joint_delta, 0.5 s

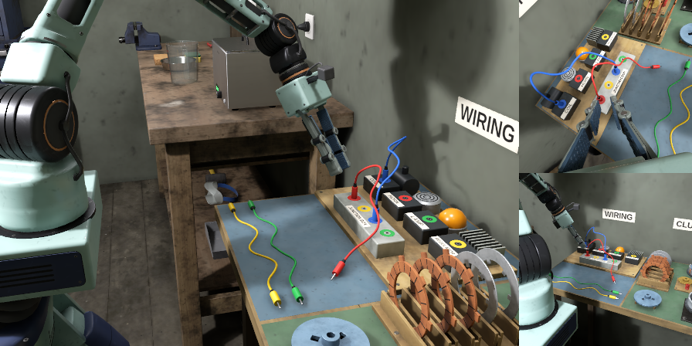R joints -63 42 -45 100 -4 40 80, 563 147 123, 35 -39 -85, -75 -66 0, 25. Torso joints 340. Base. Camera 190 -764 516, 21 90 -39, 97 -23 -1

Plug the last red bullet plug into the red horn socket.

R694351638570541473179500 B500500500
